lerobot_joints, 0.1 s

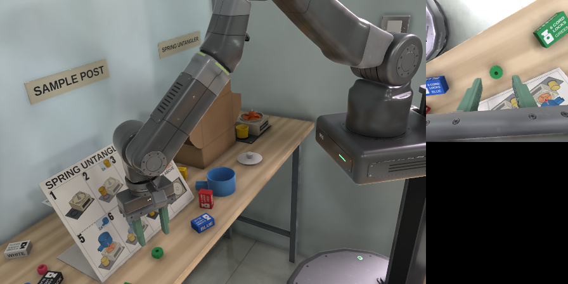R joints -21 67 66 0 47 84, 648 161 816, 0 0 -100, 88 47 0, 47. Torso joints 530. Base. Camera 556 774 1321, -8 -89 -44, -99 12 -7
{"j1.pos": -21.5, "j2.pos": 67.1, "j3.pos": 66.4, "j4.pos": -0.3, "j5.pos": 46.5, "j6.pos": 83.6, "grip.pos": 43, "t1.pos": 530.1, "forward.pos": 0.0, "left.pos": 0.0, "turn_left.pos": 0.0}

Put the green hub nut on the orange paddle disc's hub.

{"j1.pos": -21.5, "j2.pos": 68.0, "j3.pos": 66.5, "j4.pos": -0.2, "j5.pos": 45.2, "j6.pos": 83.7, "grip.pos": 43, "t1.pos": 530.2, "forward.pos": 0.0, "left.pos": 0.0, "turn_left.pos": 0.0}
